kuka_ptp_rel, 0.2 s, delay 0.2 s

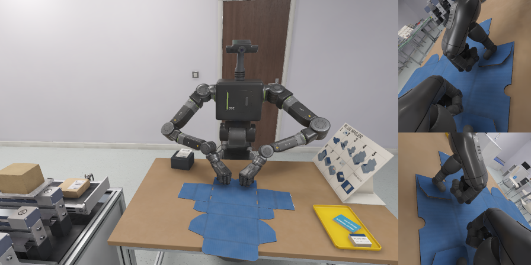R joints 36 39 -68 109 34 -47 18, 392 -53 7, 6 6 -100, 65 76 9, 8, tips 15 18 106, 20 38 69, 6 44 74, -10 40 66, -22 39 60. L joints 60 41 -98 108 30 -36 41, 393 49 7, 6 -7 -100, -63 77 -9, 8, tips 15 -17 107, 20 -37 68, 6 -44 74, -10 -41 66, -21 -39 60. Torso joints 350. Base. Camera 1407 0 727, -91 -17 -37, -17 98 -3

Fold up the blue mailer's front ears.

R: PTP_REL {A1 1.07, A2 2.56, A3 0.73, A4 2.70, A5 2.28, A6 -0.93, A7 -0.32}
R: GRIP(8.6)
L: PTP_REL {A1 2.15, A2 2.87, A3 -0.27, A4 2.77, A5 2.49, A6 -0.10, A7 -1.27}
L: GRIP(7.8)
